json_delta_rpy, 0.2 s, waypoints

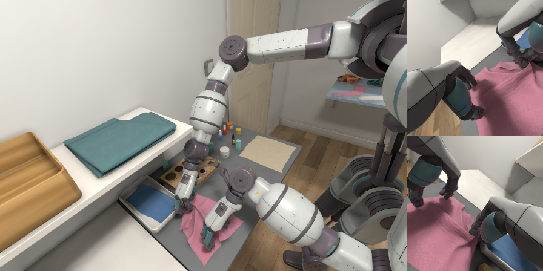R 616 166 45, 3 13 -99, 24 96 13, 0, tips 15 63 145, 29 48 149, 6 76 152. L 472 239 37, 1 1 -100, -52 -85 -2, 66, tips 21 -15 153, 30 -101 155, 6 -101 155. Base. Camera 355 606 755, 28 -78 -57, -96 -27 -9

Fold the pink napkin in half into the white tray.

{"right": {"position": {"x": -0.7, "y": 0.0, "z": -0.7}, "thumb": {"thumb_x": 10.1, "thumb_y": 15.5, "thumb_z": -7.6}, "index": {"index_x": -0.8, "index_y": -12.0, "index_z": -7.1}, "middle": {"middle_x": 0.5, "middle_y": -4.0, "middle_z": -1.6}}, "left": {"position": {"x": 1.5, "y": -0.4, "z": -8.9}, "rotation": {"roll": -0.4, "pitch": 0.1, "yaw": 0.0}, "thumb": {"thumb_x": 0.1, "thumb_y": 0.3, "thumb_z": 0.0}, "index": {"index_x": -0.1, "index_y": 0.5, "index_z": 0.0}, "middle": {"middle_x": 0.1, "middle_y": 0.6, "middle_z": 0.0}}}
